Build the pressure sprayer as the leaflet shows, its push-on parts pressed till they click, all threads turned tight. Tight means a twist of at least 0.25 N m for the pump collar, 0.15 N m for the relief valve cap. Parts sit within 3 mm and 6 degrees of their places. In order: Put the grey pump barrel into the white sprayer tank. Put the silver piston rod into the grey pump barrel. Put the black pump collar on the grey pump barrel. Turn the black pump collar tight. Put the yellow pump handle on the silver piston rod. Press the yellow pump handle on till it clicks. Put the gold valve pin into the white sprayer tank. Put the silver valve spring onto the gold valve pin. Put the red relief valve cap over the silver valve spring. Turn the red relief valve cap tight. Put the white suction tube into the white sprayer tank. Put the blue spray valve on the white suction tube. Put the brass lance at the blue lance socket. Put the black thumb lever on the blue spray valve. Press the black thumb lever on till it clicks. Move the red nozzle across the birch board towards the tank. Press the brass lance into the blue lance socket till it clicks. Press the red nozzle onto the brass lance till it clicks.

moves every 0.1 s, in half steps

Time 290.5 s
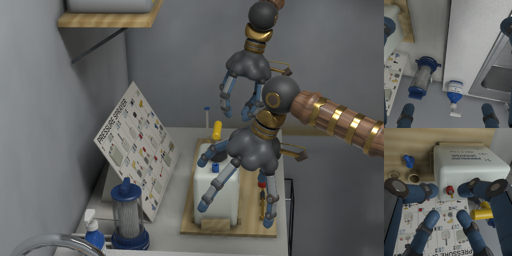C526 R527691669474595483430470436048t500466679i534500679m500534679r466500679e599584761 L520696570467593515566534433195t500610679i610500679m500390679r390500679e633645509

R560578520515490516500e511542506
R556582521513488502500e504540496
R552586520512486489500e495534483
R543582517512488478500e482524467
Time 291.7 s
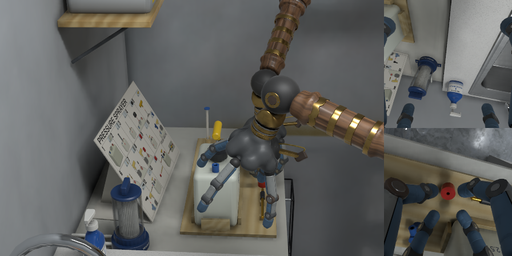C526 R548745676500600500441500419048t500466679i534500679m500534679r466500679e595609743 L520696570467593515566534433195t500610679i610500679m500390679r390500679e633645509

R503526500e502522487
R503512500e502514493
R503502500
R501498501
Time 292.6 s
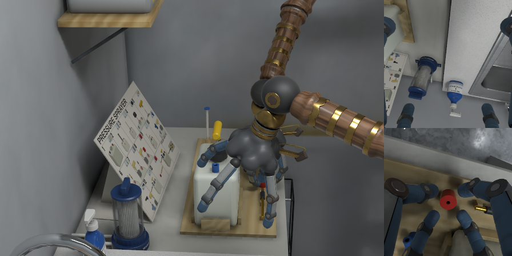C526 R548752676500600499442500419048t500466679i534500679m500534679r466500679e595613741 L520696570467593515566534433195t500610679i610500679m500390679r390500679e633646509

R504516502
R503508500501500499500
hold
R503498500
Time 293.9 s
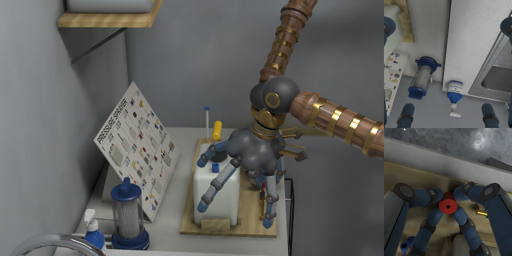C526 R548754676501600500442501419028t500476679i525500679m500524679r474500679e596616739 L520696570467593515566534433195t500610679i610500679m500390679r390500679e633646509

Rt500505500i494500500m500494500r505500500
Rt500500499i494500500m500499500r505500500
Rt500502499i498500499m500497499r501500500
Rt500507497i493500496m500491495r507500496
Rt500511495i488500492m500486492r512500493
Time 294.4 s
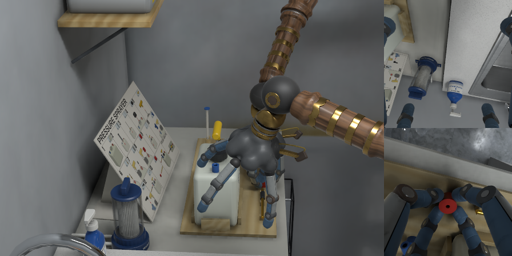C526 R548754676501600500442501419025t500478679i522500680m500522680r477500679e596615739 L520696570467593515566534433195t500610679i610500679m500390679r390500679e633646509

R503492500t500512494i484500491m500482491r515500492
R503480500m500483491
R501464501e494470511
R503450500500500503500e491462514
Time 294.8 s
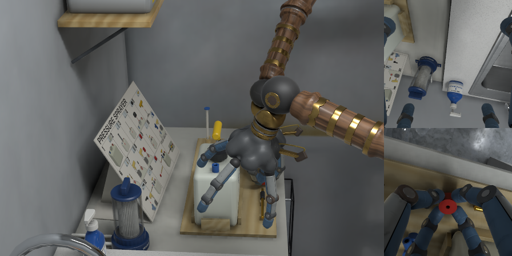C526 R548750676501600500442500419023t500479679i521500679m500522679r478500679e595612741 L520696570467593515566534433195t500610679i610500679m500390679r390500679e633646509

R503434500500500506500e495452527
R501422501498502510500e498446535
R496422501497502520500e503446541
R493430496495502530500e510456543
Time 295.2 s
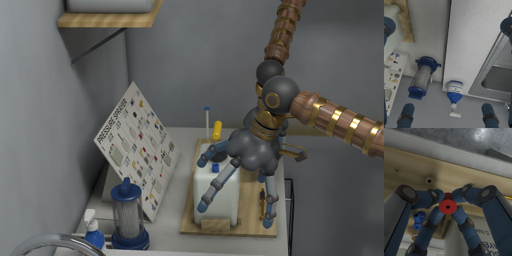C526 R547735676491600499441494419023t500479679i521500679m500522679r478500679e595601749 L520696570467593515566534433195t500610679i610500679m500390679r390500679e633646509

R490434493494504534500e516470543
R486434491494504534500
R479430490492504535500
R475426488492504535500
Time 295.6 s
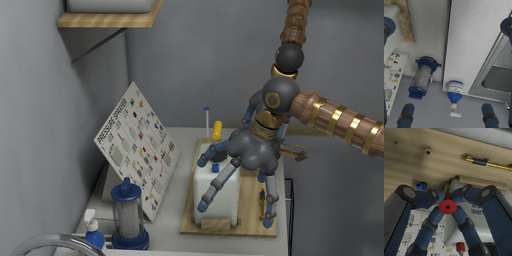C526 R542719674466594495443475422023t500479679i521500679m500522679r478500679e600596758 L520696570467593515566535433195t500610679i610500679m500390679r390500679e633646509

R468420486492504530500e515490524
R461412485494506520500e501474510
R454412481494506506500i486500493e485452493
R448416480497506491500
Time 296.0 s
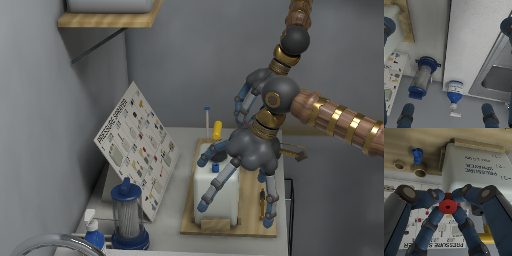C526 R533701671453588492444463425023t500479679i521500679m500522679r478500679e600590761 L520696570467593515566534433195t500610679i610500679m500390679r390500679e633645509

R445424480500504480500
R444434479504504472500
R444454479504504469500
R448478480504504469500
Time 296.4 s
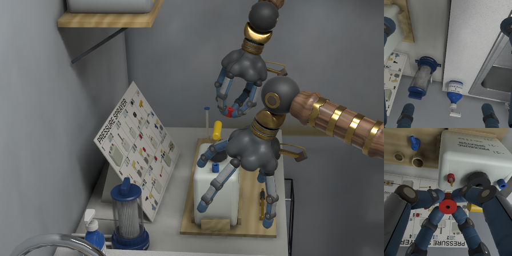C526 R520688666470595495436476427023t500479679i521500679m500522679r478500679e592577750 L520696570467593515566534433195t500610679i610500679m500390679r390500679e633645509

R461512485504502469500e464518424
R475540491505502468500e467538419
R486550494505502470500
R494548497505502476500
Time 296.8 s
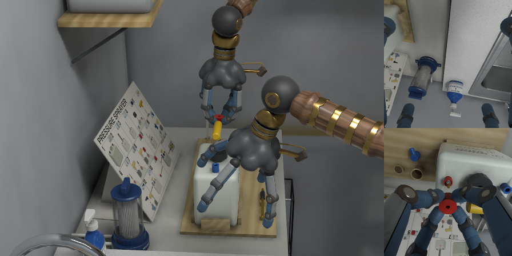C526 R514694664494600499431495428023t500479679i521500679m500522679r478500679e585583735 L520696570467593515566534433195t500610679i610500679m500390679r390500679e633645509

R500538500503502486500
R504526502
R506512503
hold
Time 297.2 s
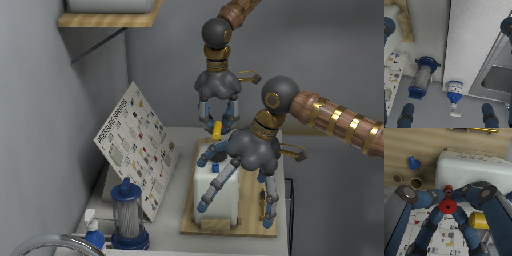C526 R514701664501600500430501428023t500479679i521500679m500522679r478500679e584589730 L520696570467593515566534433195t500610679i610500679m500390679r390500679e633645509

R503498500
hold
hold
hold
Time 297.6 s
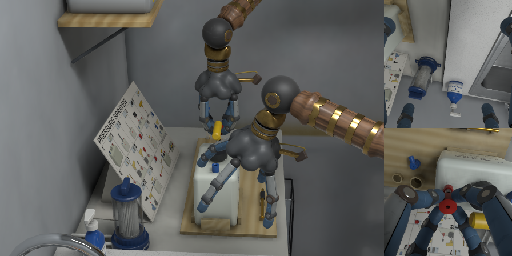C526 R514701664501600500430500428023t500479679i521500679m500522679r478500679e584589729 L520696570467593515566534433195t500610679i610500679m500390679r390500679e633645509

R504510502
R506522500
R504526499e498514483
R501524499501500501500
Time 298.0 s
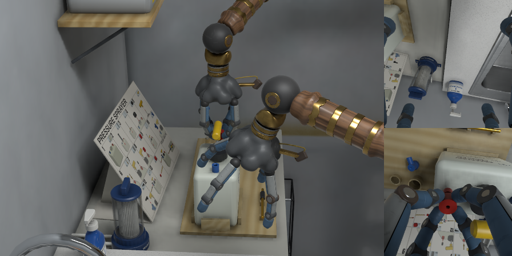C526 R514705663501600500430500428023t500479679i521500679m500522679r478500679e584591728 L520696570467593515566534433195t500610679i610500679m500390679r390500679e633646509

R501518501
R504514502
R504508502
R504504502500504500500
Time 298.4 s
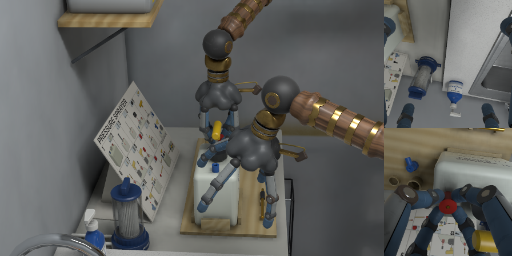C526 R514709664500600501430501428023t500479679i521500679m500522679r478500679e584593727 L520696570467593515566534433195t500610679i610500679m500390679r390500679e633646509

R503500500500526500500
R503500500500550500500e497504489
R503500500500560500500
R503500500500558500500
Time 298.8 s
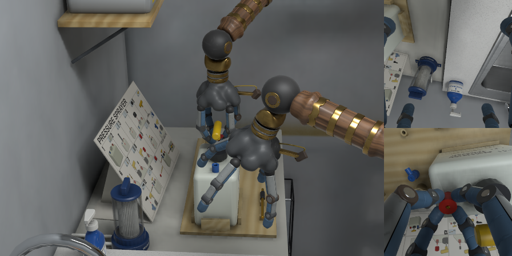C526 R514709664501600501412501453023t500479679i521499679m500521679r478500679e584594726 L520696570467593515566534433195t500610679i610500679m500390679r390500679e633645509

R503500500499536501500i487502493r514500492
hold
hold
R503498500t500508496i490501495m500487494r511500495
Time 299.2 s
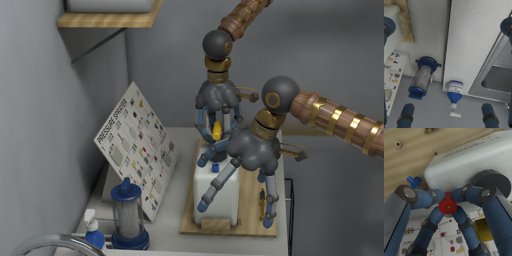C526 R514709664500600500405500468023t500479679i521499679m500522679r478500678e584594727 L520696570467593515566534433195t500610679i610500679m500390679r390500679e633645509

Rt500503498i496500498m500496498r504500498
R503498503493492501500t500499500i501500500m500501500r499500500
R503498503484482501500t500499500i501500500r499500500e509508524
R506500506474472505500t500499500i502500500m500502500r498500500
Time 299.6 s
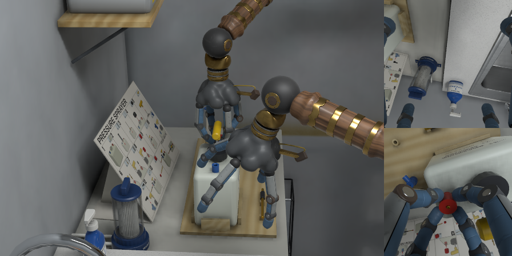C526 R514709664500600495408498462027t500477679i523499679m500523680r477500679e585595730 L520696570467593515566534433195t500610679i610500679m500390679r390500679e633645509

R504502507467466509500t500498500i502500500m500502500r498500500
R504502510464464512500t500495500i505500500m500505500r496500500
R504502507467460512500
R501500504479450507500t500497499r498500500e515536507
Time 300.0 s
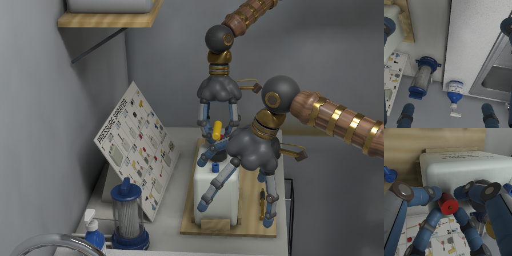C526 R514709664498596471422480440034t500472679i527499679m500527679r473500679e593603744 L520696571467593515566534433195t500610679i610500679m500390679r390500679e633646509

R500498500491440503500
R499498496499440501500
R500500497500448500500i500501500
R503498500500466500500
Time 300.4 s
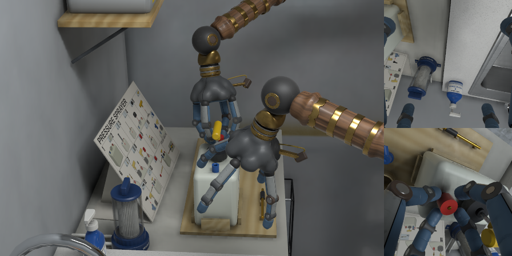C526 R514710664512594469457476413037t500472678i528500679m500528679r473500679e591607736 L519696570467593515566534433195t500610679i610500679m500390679r390500679e633645509

hold
Rm500500499
hold
Rt500501500i498500500m500497499r501500500
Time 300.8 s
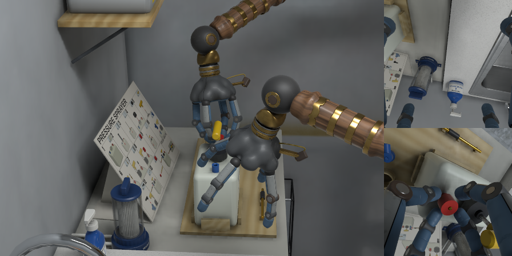C526 R514709664512594469459476412036t500472678i528500679m500528679r473500679e591607735 L520696571467593515566534433195t500610679i610500679m500390679r390500679e633645509

R501498501503502500500t500504500i495500500m500495500r505500500
Rm500496500e493490490
R503498503503504500500t500504500i495500500m500496500r505500500
R504498504501510501500t500504501i495500500m500495500r505500500
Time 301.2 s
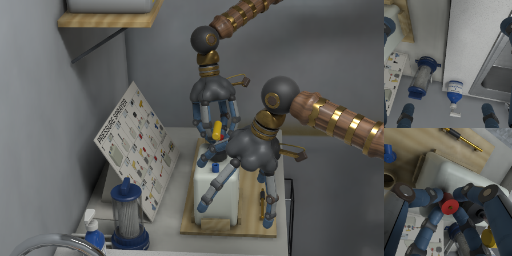C526 R514709664511595470457478413028t500476678i524500680m500524679r477500679e590605735 L520696570467593515566534433195t500610679i610500679m500390679r390500679e633646509

R506498503500528500500t500504500i499500499m499500500r505500500
R507498504500548500500t500505500i500500499r500500499
R508500503500560500500t500502498i493500496m499494497r505500497e516492540
R508500500499564501500t500505496i486500494m500487494r511499494e513486537
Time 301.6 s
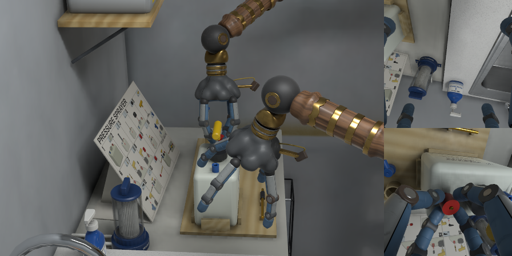C526 R514710665500595469428478434026t500479679i524500679m500524679r478501679e593604743 L520696570467593515566534433195t500610679i610500679m500390679r390500679e633646509

R506498500499566501500t500508495i481500492m500481491r516499492
R506498500500564500500i482501492
R508498500500562500500
R506496500499550501500r514500493
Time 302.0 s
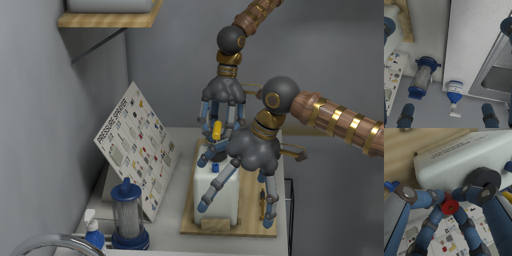C526 R514710664485595472406478474024t500479678i523500680m501523679r479500678e595601749 L520696570467593515566534433195t500610679i610500679m500390679r390500679e633645509

R504496502499526501500
hold
Rt500506497i487502493m500488494r510501495
hold
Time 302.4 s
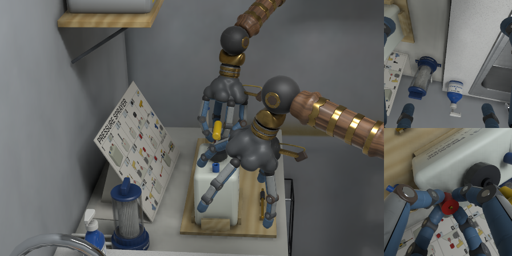C526 R514710665483595473405477481024t500479678i523500680m501523679r479500678e596600750 L520696570467593515566534433195t500610679i610500679m500390679r390500679e633645509

hold
Rt500503498i492501496m500493496r506500497
R501496501500496500500t500501500i498500500m500499500r501500500
R501496501500484500500t500499500i501500500m500501500r499500500
R501496501500472500500t500499500i501500500m500501500r499500500
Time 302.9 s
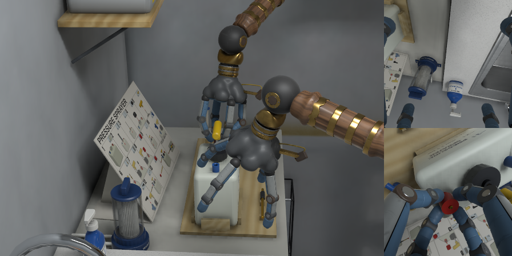C526 R514709665485595472406478473027t500477679i525500680m500524679r478499679e596601749 L520696570467593515566534433195t500610679i610500679m500390679r390500679e633645509

R501498501500458500500t500498499i502500499m500502499r498500499
R500498503500444500500t500498499i502500499m500503499r498500499
R499498501499438499500t500496500i503500500m500504500r496500500
R500500500500436500500t500498500i503500500m500503500e484516457
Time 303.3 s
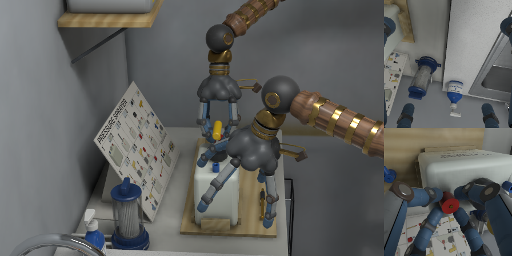C526 R514709665499595468426478437033t500474678i527500680m500527679r475499678e595605745 L520696570467593515566534433195t500610679i610500679m500390679r390500679e633645509

R499498499500432500500e484522449
R500498500500430500500t500499500i501500499r498501500
R503500500500448500500t500499501i500500499
R501498499500476500500
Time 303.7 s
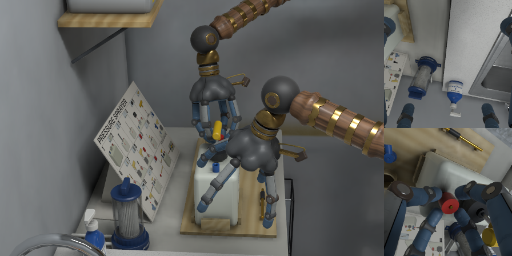C526 R513709665512595470458478412036t500473679i528500679m500528679r473500679e591608736 L520696570467593515566534433195t500610679i610500679m500390679r390500679e633646508

hold
hold
hold
hold
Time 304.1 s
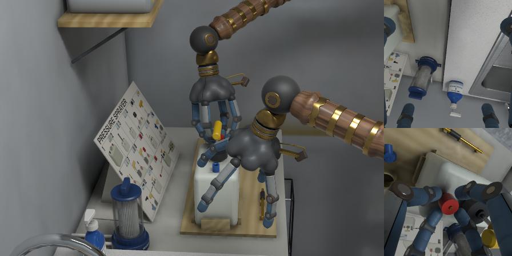C526 R514709665513595470459478412036t500473679i528500679m500528679r473500679e591608735 L520696570467593515566534433195t500610679i610500679m500390679r390500679e633646508

R504498502501502501500t500504500i497500500m500497500r503500500
R503498500501504501500t500505500i495500500m500496500r504500500
R504498502500506500500t500505500m500496500r504500500
R504498502500512500500t500505500i495500500m500495500r505500500
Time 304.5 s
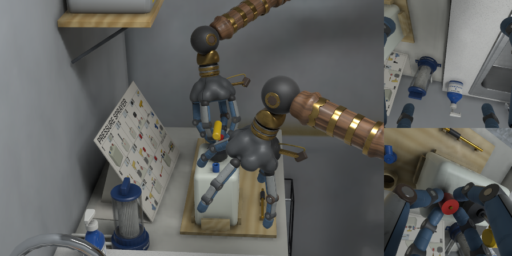C526 R514710665511595470456478413028t500477679i525500679m500525679r476500679e591608735 L520696570467593515566534433195t500610679i610500679m500390679r390500679e633646508

R506498503499532501500t500500499i495500500m500498500r505500500
R507498502499552501500i500500499m499500500r505500500
R508498500500562500500t500504498i495500497m499496498r503500498
R508500500500566500500t500509497i490501495m499490495r508499495e513492534
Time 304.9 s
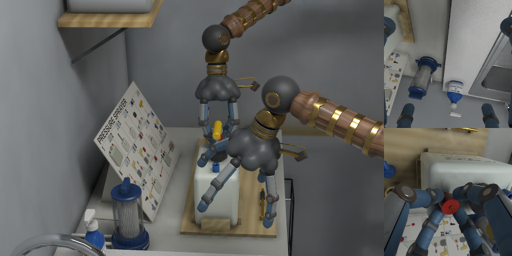C526 R514710665499595469426478437026t500478678i524499679m500524679r478501679e595609744 L520696570467593515566534433195t500610679i610500679m500390679r390500679e633646508

R507500499499566501500t500512496i484501493m500485493r513499492
R507498499499566501500t500511495i484501492m500484492r515499492e516506526
R507498499500564500500r514499493e525536518
R503498500500544500500
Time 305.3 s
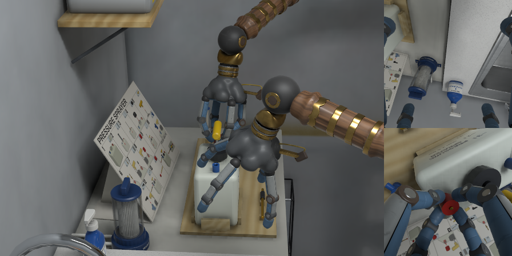C526 R514710665484595473405478478023t500480678i522499679m500523679r479502678e599610750 L520696570467593515566534433195t500610679i610500679m500390679r390500679e633645509

R503498500499518501500e510520502
hold
hold
R501496501500496500500t500508496i487501494m500487493r512499494
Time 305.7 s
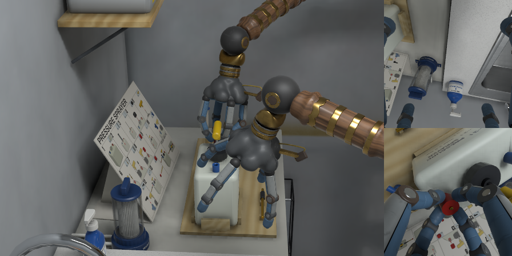C526 R514710665483595473404478481024t500480678i523499679m500523679r479502678e601613751 L520696570467593515566534433195t500610679i610500679m500390679r390500679e633646509

R501496501500494500500t500503499i495500498m500494498r505499498
R501496501499486501500t500499500i501500500m500501500r499500500
R501498501499472501500
R501498501500454500500t500499499i501500499m501502499r498501499
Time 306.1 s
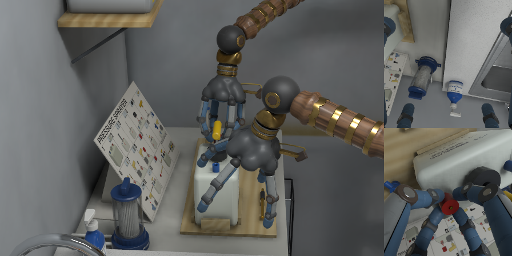C526 R514710665488595471409478466027t500478679i524499679m499525679r477501679e600613750 L520696570467593515566534433195t500610679i610500679m500390679r390500679e633646509

R499498501500442500500t500498499i502500499m501502499
R499498501500436500500t500496500i504500500m501504500r496501500e477496461
R499498501500430500500t500496500m500504500
R499498501500428500500t500496500i502500500m500501500r497499500
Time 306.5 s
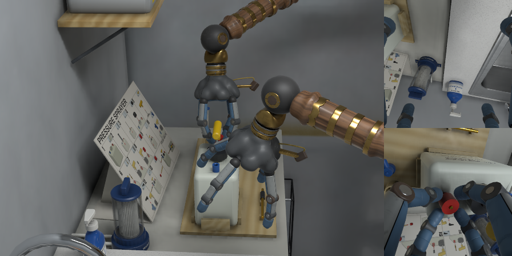C526 R514710665504595468437478426035t500474679i528499679m500529679r473502679e596612743 L520696570467593515566534433195t500610679i610500679m500390679r390500679e633645509

R501498499500430500500t500498500r499499500e469494436
R501498499500454500500i500501500m500499500
Rr499499500
hold
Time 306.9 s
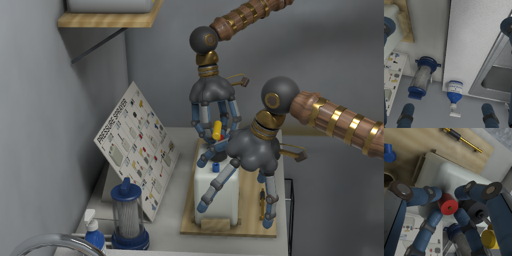C526 R514710664513595470459478412036t500473679i528500679m500528679r473501678e592612735 L520696570467593515566534433195t500610679i610500679m500390679r390500679e633645509

hold
hold
hold
Rt500504500i495500500m500496500r504500500
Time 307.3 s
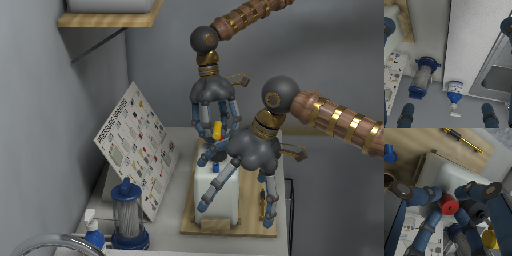C526 R514710665513595470459478412036t500473679i528500679m500528679r472500678e592612735 L520696570467593515566534433195t500610679i610500679m500390679r390500679e633645509

R503498500499502501500
R503496500499506501500t500504500i495500500m500495500
R504496502500512500500t500504500i495500500m500495500r504500500
R506498500501532501500t500504500i494500500m500495500r504500501
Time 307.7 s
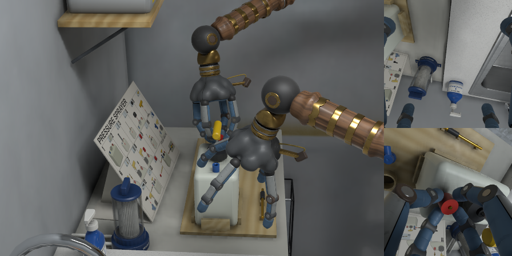C526 R513709665510595469452478415027t500477679i523500680m500524679r476500679e593612736 L520696570467593515566534433195t500610679i610500679m500390679r390500679e633645509

R507500502501552501500t500499500i499500500m500500499e519506537
R507500502499562501500t500504498i494501497m500494497r504500498
R507500502499566501500t500507496i488501493m500488494r509499494e517500539
R508500500499568501500t500511494i483501490m499483491r513499491e522510534
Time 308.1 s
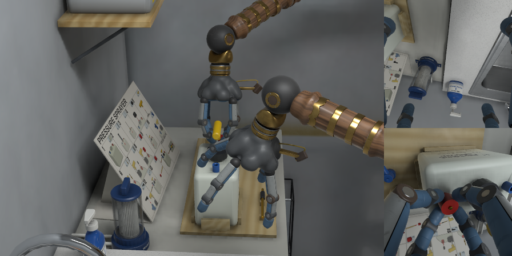C526 R514710665494595469419477446025t500478679i522500679m500523679r478501678e598612746 L520696570467593515566534433195t500610679i610500679m500390679r390500679e633646509

R507500499499570499500t500510495m500484492e535546522
R507498499497566500500i485501492r513499493e544574508
R506498500499542501500
hold
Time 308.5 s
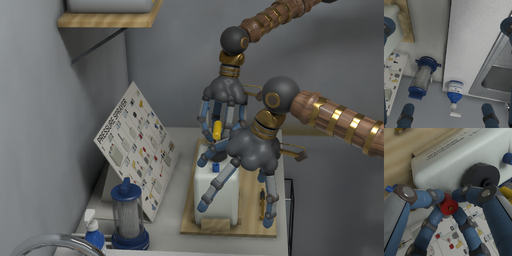C526 R514710664482595473405477481025t500478678i522500679m499523679r478500678e605623749 L520696570467593515566534433195t500610679i610500679m500390679r390500679e633645509

R501498501t500507496i487500493m501487494r510499495
Rt500506497i490500495m501490495r508499496
hold
Rr508500496
Rt500503499i495500498m500495498r504500499
R503496503500498500500t500500499i499500500m500499500r501500500
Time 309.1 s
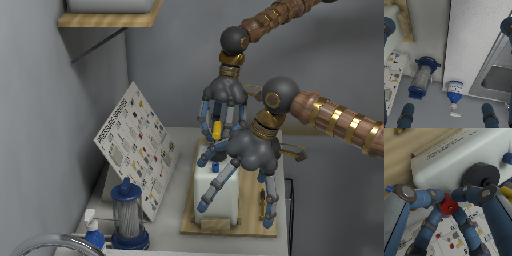C526 R514710664483595473405477481025t500478679i522500679m500523679r478500678e605622749 L520696570467593515566534433195t500610679i610500679m500390679r390500679e633645509

R503496503500490500500t500499500i501500500m500501500r499500500
R501498501500478500500t500498499i501500499m500501499r498500499
R501498501500462500500t500498500i502500499m500502499r497500499e482484487
R500498503500444500500t500497500i502500499m500503500r497500500
